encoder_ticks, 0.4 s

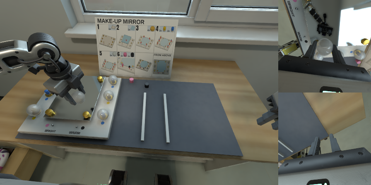R joints 96 94 -103 126 86 -85 50, 301 -384 156, 0 0 -100, -30 -95 0, 30. L joints 69 66 -78 119 -100 88 -54, 373 269 127, -1 0 -100, 96 -28 0, 46. Torso joints 403. Base. Head 5 52. Camera 115 6 509, 61 5 -79, 8 -100 0
3144,3120,876,3484,3023,1082,2611,30,2835,2794,1160,3397,905,3049,1433,46,403,0,0,2048,2100,2639

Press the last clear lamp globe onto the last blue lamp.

3144,3120,876,3484,3022,1082,2612,30,2827,2876,1184,3250,937,3022,1207,36,403,0,0,2048,2099,2639
